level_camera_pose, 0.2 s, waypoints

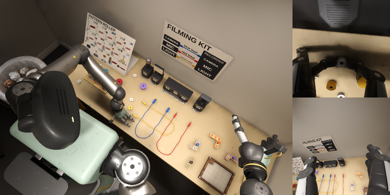R 407 618 146, 39 39 83, 85 20 -49, 126, tips 0 -75 145, 23 74 147, 0 74 147, -23 74 147. L -128 1211 377, 0 100 -1, -82 1 57, 20, tips 0 20 129, 23 -92 138, 0 -17 130, -23 -93 137. Base. Camera 1217, 4 92 39, 100 -4 0
R602654287539539583585520451126t500500500i500500500m500500500r500500500 L468803344500600499418501557020t500500500i500500500m500500500r500500500 B500500500

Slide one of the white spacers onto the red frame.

L467798345500600499417501556005t500497499i500498498m500505498r500504502
